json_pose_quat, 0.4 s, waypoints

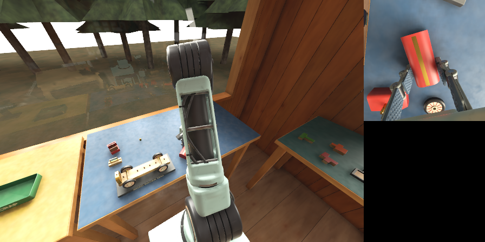R 416 -162 27, 0 0 -100, 83 56 0, 51. Base. Camera -5 97 677, 68 -34 -65, -45 -89 0
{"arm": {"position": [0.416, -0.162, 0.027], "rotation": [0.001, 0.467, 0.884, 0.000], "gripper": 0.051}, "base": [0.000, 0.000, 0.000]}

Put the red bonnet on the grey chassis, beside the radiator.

{"arm": {"position": [0.414, -0.140, 0.089], "rotation": [0.003, 0.486, 0.874, 0.000], "gripper": 0.040}}
